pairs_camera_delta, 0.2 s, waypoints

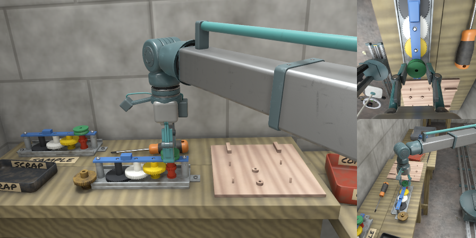R -21 77 694, 5 94 35, 7 -35 93, 43. Base. Camera 381, -5 -94 -35

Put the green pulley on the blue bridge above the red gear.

position x=+0 y=+8 z=+3 grip=-9 | base forward=+0 left=+0 turn_left=+0.0
